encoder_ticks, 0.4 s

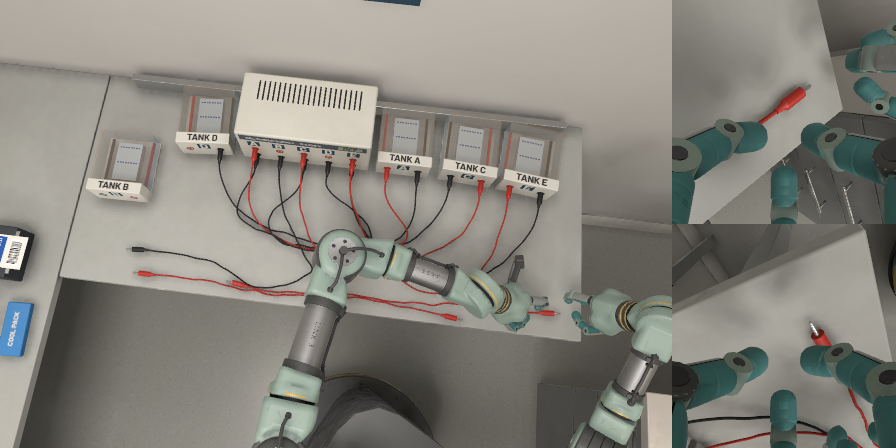R joints 63 9 -22 61 98 -141 -76, 646 -137 73, 6 29 -96, -90 43 7, 25, tips 0 -20 147, 18 10 147, -18 10 147. L joints 83 24 -95 97 81 -50 -135, 577 -49 71, 35 -57 -74, 53 -54 66, 26, tips 0 21 146, 18 -10 147, -18 -10 147. Torso joints 305. Base. Camera 239 238 1242, 20 15 -97, 58 -81 0
2769,2152,1796,2740,3163,440,1184,25,0,-20,147,18,10,147,-18,10,147,2998,2326,963,3155,2968,1480,514,26,0,21,146,18,-10,147,-18,-10,147,305,0,0,2048

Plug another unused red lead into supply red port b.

2782,2141,1820,2637,3158,469,1123,25,0,-20,147,19,10,147,-18,10,147,2963,2263,960,3077,2908,1519,418,26,0,21,146,18,-10,147,-18,-10,146,305,0,0,2048
